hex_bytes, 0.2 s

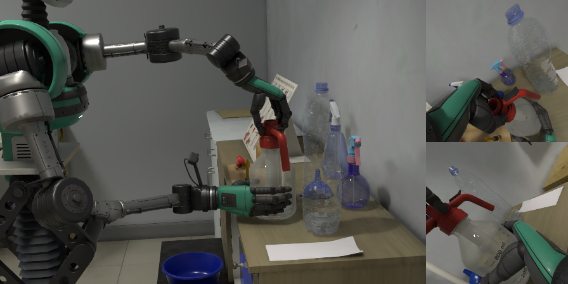R 126 399 1306, 84 0 54, 54 -1 -84, 96, tips 15 -14 122, 21 110 122, 4 109 123, -12 109 121, -28 106 101. L 129 254 1305, 2 100 5, -97 3 -26, 34, tips 16 -23 124, 20 -71 125, 3 -73 126, -12 -65 122, -27 -88 110. Base. Camera 1331, -1 21 98, 100 5 0

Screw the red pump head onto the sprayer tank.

8008008008008008000688008008008008008008008008008008008008008008007F180D7FC8387FEAF0CBE800800800800800800800800800800800800800800800800800800
